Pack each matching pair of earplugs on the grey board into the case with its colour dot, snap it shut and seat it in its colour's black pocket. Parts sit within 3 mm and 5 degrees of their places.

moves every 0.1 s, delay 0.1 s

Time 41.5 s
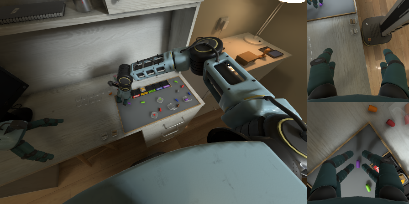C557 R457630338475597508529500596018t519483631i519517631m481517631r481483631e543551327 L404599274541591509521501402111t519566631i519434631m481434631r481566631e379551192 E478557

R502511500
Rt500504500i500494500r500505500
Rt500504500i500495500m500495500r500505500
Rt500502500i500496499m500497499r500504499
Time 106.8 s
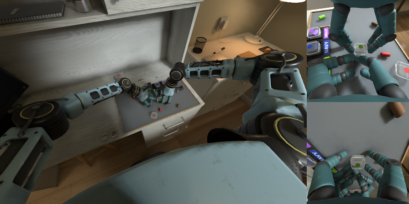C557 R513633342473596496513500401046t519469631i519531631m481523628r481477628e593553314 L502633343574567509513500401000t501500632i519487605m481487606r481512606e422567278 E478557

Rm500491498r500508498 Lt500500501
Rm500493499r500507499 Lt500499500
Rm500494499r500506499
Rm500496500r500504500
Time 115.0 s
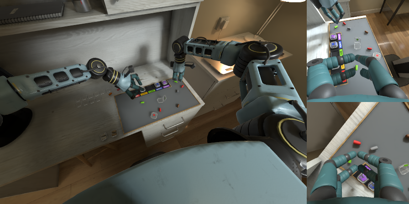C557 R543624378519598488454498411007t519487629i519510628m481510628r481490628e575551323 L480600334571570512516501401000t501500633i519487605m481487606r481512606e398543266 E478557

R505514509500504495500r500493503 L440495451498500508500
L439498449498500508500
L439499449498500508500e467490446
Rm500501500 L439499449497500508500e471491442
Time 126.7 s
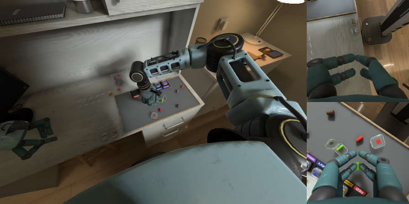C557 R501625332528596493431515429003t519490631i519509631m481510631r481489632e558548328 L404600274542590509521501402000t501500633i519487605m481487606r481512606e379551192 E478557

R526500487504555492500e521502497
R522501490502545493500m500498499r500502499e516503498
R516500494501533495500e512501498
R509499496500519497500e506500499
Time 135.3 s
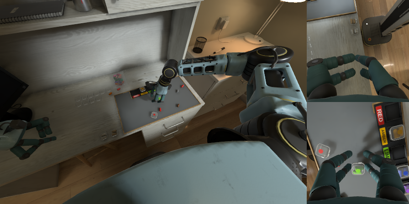C557 R503626341471596494480500598026t519479631i519521631m481524632r481477632e586550319 L404599274541591509521501402000t501500633i519487605m481487606r481512606e378551192 E478557

R491490519502451496500e466498516
R490496521502444496500e459501517
R491499522503441497500r500508498e455504516
R492499523504440498500e456503513
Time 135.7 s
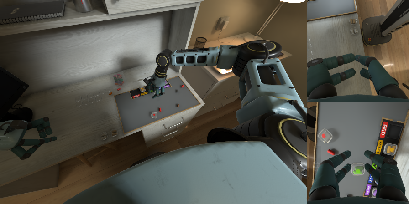C557 R500623348482597482431501572029t519477631i519523631m481523631r481477631e574550324 L404599274541591509521501402000t501500633i519487605m481487606r481512606e378551192 E478557

R493500524505440499500m500492498e456503511
R495501525505440499500r500509498e458503508
R496501526505441499500m500491498e462504505
R496502524505448500500e468503503
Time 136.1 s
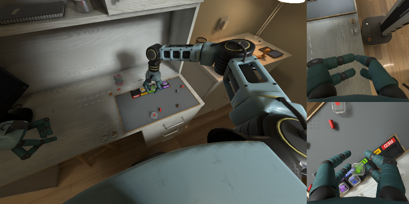C557 R498623356498598479400500509029t519477631i519523631m481523631r481477631e560551327 L404599274541591509521501402000t501500633i519487605m481487606r481512606e379552192 E478557

R497505520504459500500
R499510513503473500500
R500516507502486500500
R501517503m500491497
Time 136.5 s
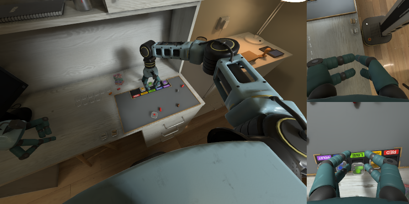C557 R497624362506598483406500466029t519477631i519523631m481523631r481477631e554551328 L404598274541591509521501402000t501500633i519487605m481487606r481512605e379551192 E478557

Rm500490497r500510497
hold
hold
hold
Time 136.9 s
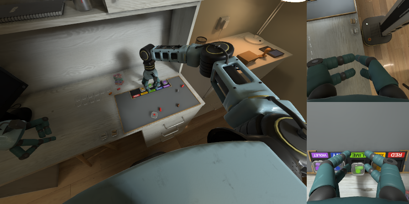C557 R497628363507599484408500462029t519477631i519523631m481523631r481477631e553554327 L404598274541591509521501402000t501500633i519487605m481487606r481512606e379551192 E478557

R501502498501500501500
R501504497502500501500
R501505497
R501505498501501501500m500490497r500511497
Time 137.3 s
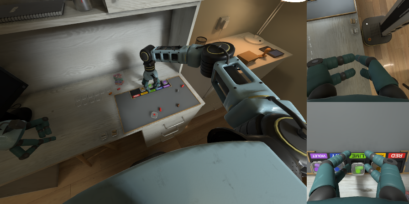C557 R497629363506599486408500462029t519477631i519523631m481523631r481477631e554554327 L404598274541591509521501402000t501500633i519487605m481487606r481512606e379551192 E478557

R501504499
R501503500
R501502500m500489497
Rt500494500i500506500m500495498r500505498
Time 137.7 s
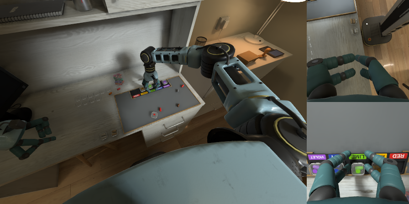C557 R497631363505599486407500462029t519477631i519523631m481523631r481477631e554554327 L404598274541591509521501402000t501500633i519487605m481487606r481512606e379551192 E478557

Rm500497498r500503498
Rm500498499r500502499
Ri500503500m500499499r500502499
Rm500499499r500501499
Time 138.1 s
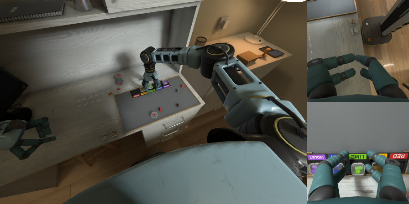C557 R497631363505599486407500462041t519471631i519528631m481524630r481476630e554555327 L404598274541591509521501402000t501500633i519487605m481487606r481512606e379551192 E478557

Rm500500499r500500499
Rm500501500r500499500
Rr500499500
Rm500502501r500498501
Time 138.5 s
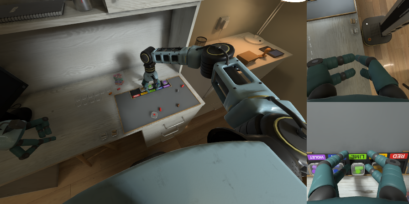C557 R497631363505599486407500462042t519471631i519529631m481525630r481475630e554555327 L404598274541591509521501402000t501500633i519487605m481487606r481512606e379551192 E478557

Rm500503501r500497501
Rm500503501r500497501
hold
Rr500498500
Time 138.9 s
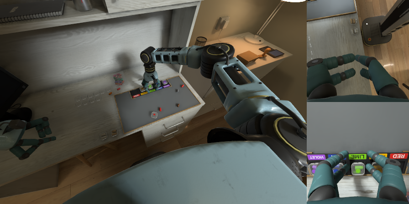C557 R497631363505599486407500462042t519471631i519529631m481528631r481472631e554555327 L404598274541591509521501402000t501500633i519487605m481487606r481512606e379551192 E478557

hold
R501494499
R501484498
R502478487501504500500t500499500i500501500m500502500r500499500
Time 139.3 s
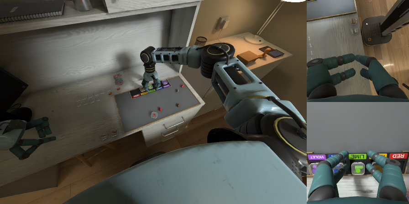C557 R497629363505599486407500462042t519471631i519529631m481528631r481471631e555554327 L404598274541591509521501402000t501500633i519487605m481487606r481512606e379551192 E478557

R504481467503511501500e527483499
R506488448505517501500
R507495434506522502500
R507499428507524502500
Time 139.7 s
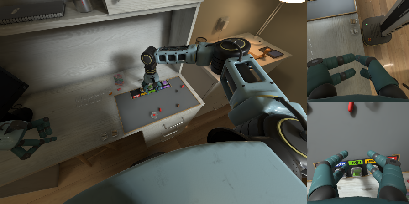C557 R498625349502600491402501478043t519470631i519530631m481530631r481470631e566550327 L404600274542590509521501402000t501500633i519487605m481487606r481512606e379552192 E478557

R506500426507525501500
R506500428506525501500e518497496
R506501432505523500500e508498498
R505503442504520500500e501500500
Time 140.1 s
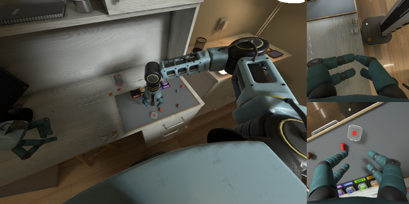C557 R500626325500600500400500507043t519470631i519530631m481530631r481470631e573549325 L404600274542590509521501402000t501500633i519487605m481487606r481512606e379551192 E478557

R504506457503515500500e495502501
R503507473502509500500
R502505486
R501502494500502500500
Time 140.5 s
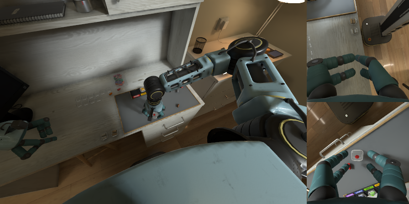C557 R501627314500600504402500520043t519470631i519530631m481530631r481470631e572549325 L404599274542591509521501402000t501500633i519487605m481487606r481512606e379551192 E478557

hold
hold
hold
R501506499499499500500
R502513499
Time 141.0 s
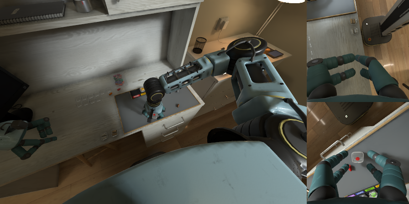C557 R501628313501600504402500521043t519470631i519530631m481530631r481470631e572549325 L404599274541591509521501402000t501500633i519487605m481487606r481512606e379551192 E478557

R502517499
R502516499
R501510499
hold
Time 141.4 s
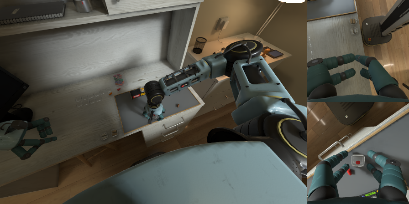C557 R501633313501600503402500520043t519470631i519530631m481530631r481470631e571552325 L404599274541591509521501402000t501500633i519487605m481487606r481512606e379551192 E478557

hold
Rt500506500i500495500m500495500r500505500
hold
Rt500506500i500495500m500495500r500505500
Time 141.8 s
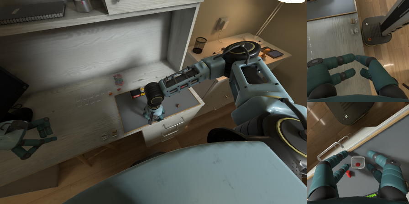C557 R501634313501600503402500520039t519473631i519528631m481528631r481472631e571552325 L404599274541591509521501402000t501500633i519487605m481487606r481512606e379551192 E478557

Rt500505500i500495500m500495500r500505500
Ri500495500m500495500r500505500
Rt500503499i500496499m500496499r500504499
Rt500507497i500489496m500488496r500512496
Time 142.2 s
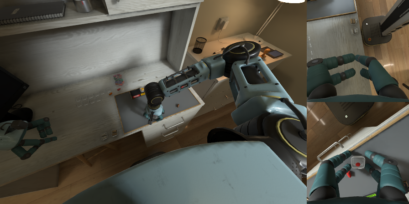C557 R501634313501600503402500520027t519479631i519522631m481524632r481476631e571552325 L404599274541591509521501402000t501500633i519487605m481487606r481512606e379551192 E478557

Rt500512495i500482493m500480493r500520493
Rt500509497i500485495m500481494r500518494
Rt500504499i500493498m500483495r500516495
Rt500491504i500512505m500497501r500503501
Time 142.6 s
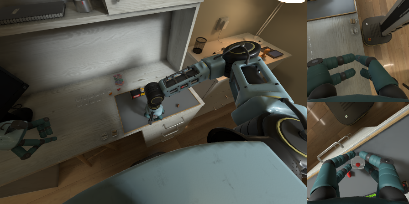C557 R501634313501600503402500520001t519489627i519507626m481523631r481477631e571552325 L404599274541591509521501402000t501500633i519487605m481487606r481512606e379551192 E478557

Rm500496500
Rr500504500
Rm500494499r500506499
hold
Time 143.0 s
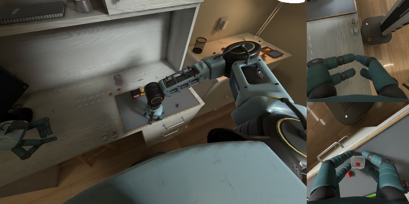C557 R501633313501600503402500520023t519480631i519519631m481524632r481476632e571552325 L404599274541591509521501402000t501500633i519487605m481487606r481512606e379551192 E478557

Rm500493499r500507499
Rm500492499
R501501500m500492498r500508498
Rm500491498r500509498
hold
Rm500490497r500510497
hold
Rm500489497r500511497
Rr500511497
R501499500m500488497r500512497 L505500504500501499500
R501497500m500488496r500512496 L513500513500502498500
R500497501500495500500m500487496r500513496 L523500526500504495500
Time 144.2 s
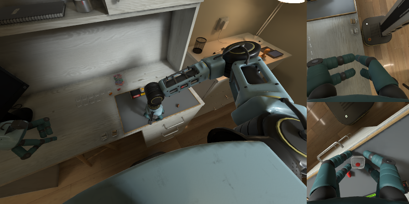C557 R501633313501600503402500520024t519480631i519520631m481523632r481477632e571552326 L405599275542590509520501402000t501500633i519487605m481487606r481512606e378550195 E478557

R499497503500486500500 L534500540501506493500
R497498506500473500500m500486496r500514496 L542500549502508491500
R494499509500460500500m500486495e496493502 L547500555502509489500
R493499512500450500500r500515495e494491503 L550500557502509489500
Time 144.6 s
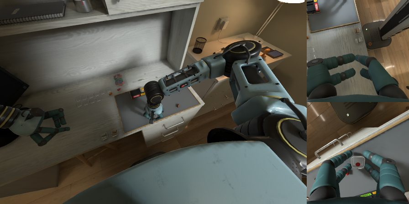C557 R500633315500600503400500501024t519480631i519520631m481523632r481477632e570551326 L416600288550586505512499401000t501500633i519487605m481487606r481512606e375542214 E478557

R492499515500445500500m500485495 L551500559502509489500
R490499517500443500500r500516495 L551500559502508488500e515504574
R489499518500443500500m500484495 L552500559502508488500
R488499519500443501500 L552500559502508488500e526526568
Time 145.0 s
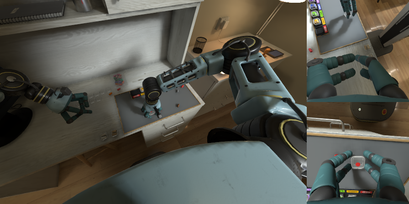C557 R497632320499600502420500440024t519480631i519520631m481523631r481477632e567548326 L433600308561579499501498400000t501500633i519487605m481487606r481512606e379541239 E478557

R488499519500444501500m500483494r500517494e495499502 L552500559502509488500e533541565
R489499518500451501500e490498502 L550503554501508489500e539552559
R491499514501461500500m500482494r500518494 L546508544501507490500e542557548
R493500509501474500500 L540516530501504492500e538550534
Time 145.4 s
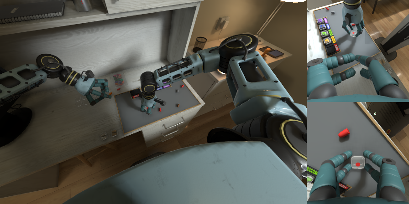C557 R493632325497600500464499407024t519480631i519520631m481523631r481477632e565548326 L448599325569572493491499400000t501500633i519487605m481487606r481512605e388550256 E478557

R496503504501486500500m500481494 L534524516e528539519
R499504501r500519494 L529530505e520530511
R500503499r500519493 L526533499
Rm500480493r500520493 L525534497
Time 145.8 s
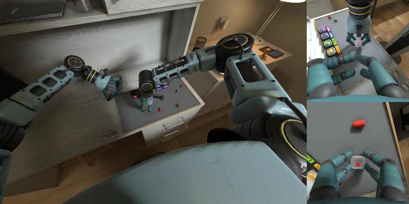C557 R491633328497600500487500401024t519480631i519520631m481523631r481477632e563548327 L461608333574567490486500401000t501500633i519487605m481487606r481512605e400567265 E478557

R500500499500500500500 L524534496e514523502
Rm500479493 L525534496e516525502
Rr500521493 L524534496e519529501
Rm500478493r500521492 L523532496e519527500
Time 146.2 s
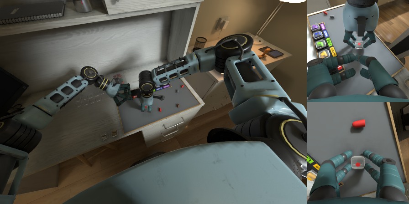C557 R491633328497600500487500401024t519480631i519520631m481523631r481477631e563548327 L470620332574567490487500401000t501500633i519487605m481487606r481512605e405575266 E478557

Rm500478492r500522492 L521529496e520526499
L515522497e517521499
Rm500477492 L509513497
Rr500523492
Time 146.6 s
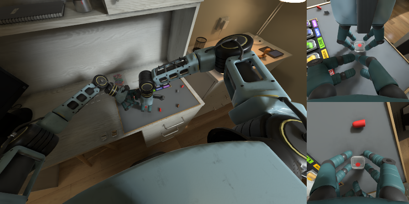C557 R491633328497600500487500401024t519480631i519520631m481523631r481478631e563548327 L476630331574567490487500401000t501500633i519487605m481487606r481512605e410583265 E478557

Rm500476491r500523491
hold
Rr500524491
Rm500475491
hold
Rm500474490r500525490
hold
Rr500526490
Rm500473490
hold
Rm500473489r500527489
Rm500472489
L501499500
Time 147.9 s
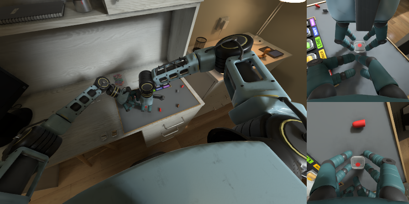C557 R491633328497600500487500401024t519480631i519520631m481522632r481478631e563548327 L477631331574567491487501401000t501500633i519487605m481487606r481512605e410583265 E478557

Rr500528489 L504500500499500500500
Rm500471488r500528488 L508502501
L510504500
Rr500529488 L510504499
